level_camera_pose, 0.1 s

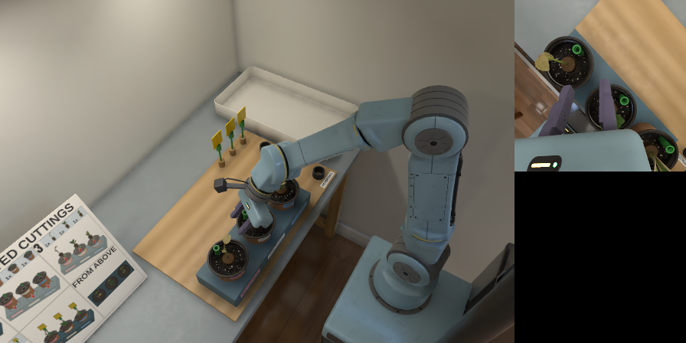R -81 817 517, -56 81 -19, -39 -6 92, 37. Base. Camera 1797, -3 78 62, 100 4 0
R480704379444581481461494592037 B500500500

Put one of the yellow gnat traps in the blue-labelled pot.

R478702388452586482453492588037
